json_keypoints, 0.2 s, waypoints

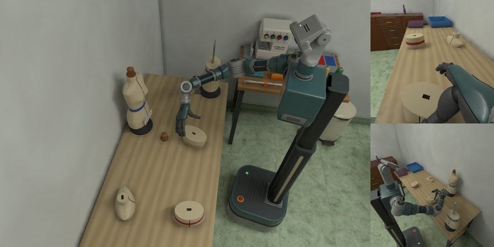R 505 123 916, -56 16 -81, 27 96 1, 96, tips 16 -29 113, 21 121 114, 4 122 115, -13 123 111, -29 119 90. Base. Camera 221 1030 2113, 21 -59 -78, -94 -34 0
{"arm": {"points": [572.4, 103.1, 1013.5, 489.7, 66.8, 915.5, 521.0, 178.5, 916.4], "thumb": [15.6, -28.8, 112.9], "index": [21.3, 121.4, 114.1], "middle": [4.2, 122.3, 114.9], "ring": [-12.8, 122.8, 111.0], "little": [-28.8, 119.0, 90.4]}, "base": [0.0, 0.0, 0.000]}

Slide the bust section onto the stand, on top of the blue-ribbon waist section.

{"arm": {"points": [574.0, 105.7, 1009.9, 492.7, 68.5, 911.1, 522.8, 180.6, 912.3], "middle": [4.4, 121.8, 115.4], "little": [-28.8, 119.1, 90.7]}, "base": [0.0, -0.1, 0.000]}
